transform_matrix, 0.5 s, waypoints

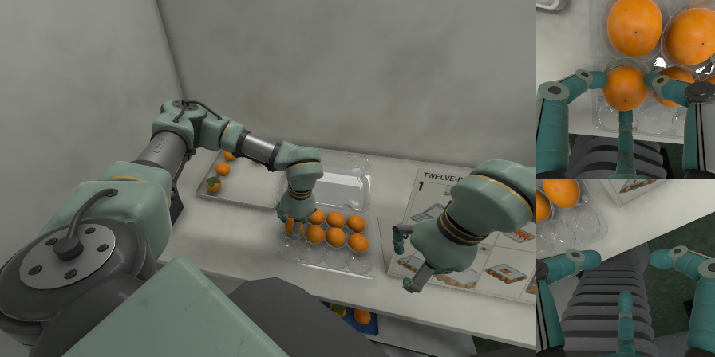R 426 -65 159, 0 0 -100, -50 -87 0, 59, tips 0 -38 139, 33 19 139, -32 19 139. L 421 218 53, 0 0 -100, 91 -42 0, 47, tips 0 31 146, 27 -15 146, -27 -16 146. Base. Head 39 46. Camera 90 52 624, 54 43 -72, 62 -78 0
right matrix: 0.867 -0.498 0.000 0.426 -0.498 -0.867 0.004 -0.065 -0.002 -0.004 -1.000 0.159; gripper: 0.059; thumb: 0.000 -0.038 0.139; index: 0.033 0.019 0.139; middle: -0.032 0.019 0.139
left matrix: 0.419 0.908 -0.001 0.421 0.908 -0.419 0.004 0.218 0.003 -0.002 -1.000 0.053; gripper: 0.047; thumb: 0.000 0.031 0.146; index: 0.027 -0.015 0.146; middle: -0.027 -0.016 0.146
base: 0.000 0.000 0.000
head: 0.674 0.799

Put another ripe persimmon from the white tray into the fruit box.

right matrix: 0.867 -0.498 0.000 0.426 -0.498 -0.867 0.005 -0.065 -0.002 -0.004 -1.000 0.160; index: 0.032 0.019 0.140; middle: -0.033 0.018 0.139
left matrix: 0.420 0.908 0.003 0.421 0.908 -0.420 0.003 0.218 0.004 0.001 -1.000 0.044; gripper: 0.054; thumb: 0.000 0.035 0.147; index: 0.030 -0.017 0.147; middle: -0.030 -0.017 0.147
head: 0.673 0.798
